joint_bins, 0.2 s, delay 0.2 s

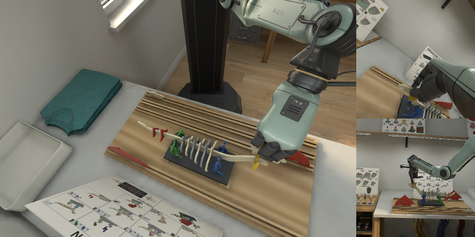R joints -23 34 70 -36 -80 49, 757 167 224, 4 -12 -99, 88 -47 10, 0, tips 20 47 149, 22 66 150, 8 55 76, -14 51 67. Torso joints 795. Base. Camera 936 26 656, -52 -17 -84, -10 99 -14

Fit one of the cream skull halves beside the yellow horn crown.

128 128 125 128 130 130 0 130 128 128 128 128 128 128 128 128 128 128 128 128 128 128 128
